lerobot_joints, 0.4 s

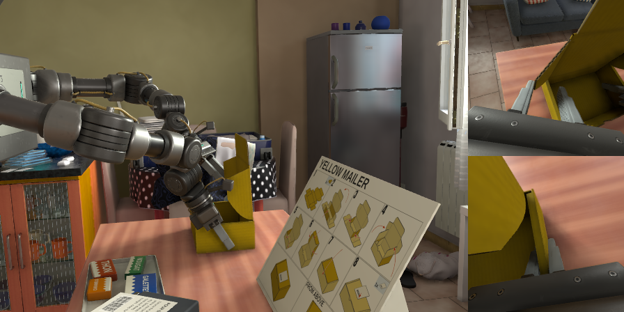R joints 74 17 -95 74 -54 -35 133, 671 -122 21, 51 3 -86, 7 -100 1, 9. L joints 89 30 -105 97 -37 -31 120, 674 132 149, 65 -28 -71, -41 -91 -1, 41. Torso joints 790. Base. Camera 599 -1280 420, 8 99 -15, 100 -9 -4
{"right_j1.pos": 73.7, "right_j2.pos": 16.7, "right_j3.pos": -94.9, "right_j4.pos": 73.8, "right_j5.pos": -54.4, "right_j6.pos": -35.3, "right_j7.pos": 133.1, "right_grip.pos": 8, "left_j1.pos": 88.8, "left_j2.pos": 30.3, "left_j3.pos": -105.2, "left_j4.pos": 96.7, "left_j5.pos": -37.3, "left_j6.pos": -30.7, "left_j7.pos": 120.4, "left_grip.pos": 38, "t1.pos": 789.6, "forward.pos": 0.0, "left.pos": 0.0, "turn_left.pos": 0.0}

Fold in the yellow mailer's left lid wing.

{"right_j1.pos": 72.3, "right_j2.pos": 17.0, "right_j3.pos": -96.6, "right_j4.pos": 73.2, "right_j5.pos": -48.8, "right_j6.pos": -36.2, "right_j7.pos": 129.6, "right_grip.pos": 0, "left_j1.pos": 86.4, "left_j2.pos": 15.6, "left_j3.pos": -101.8, "left_j4.pos": 89.8, "left_j5.pos": -56.0, "left_j6.pos": -43.6, "left_j7.pos": 149.0, "left_grip.pos": 28, "t1.pos": 788.6, "forward.pos": 0.0, "left.pos": 0.0, "turn_left.pos": 0.0}
